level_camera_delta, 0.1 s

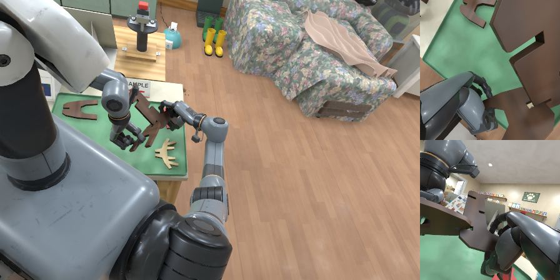R 7 767 690, -65 75 16, -53 -59 61, 20, tips 16 20 108, 26 73 108, 6 40 68, -13 38 63. L -73 783 559, 70 69 -16, 68 -72 -12, 7, tips 16 -26 108, 25 -61 110, 6 -40 68, -13 -38 63. Base. Camera 872, 19 77 61, 97 -24 0

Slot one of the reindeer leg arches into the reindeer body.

R500500500500500500485t503516495i499484494m500500500r500500500 L502499507500500500493t502487494i499518488m500500500r500500500
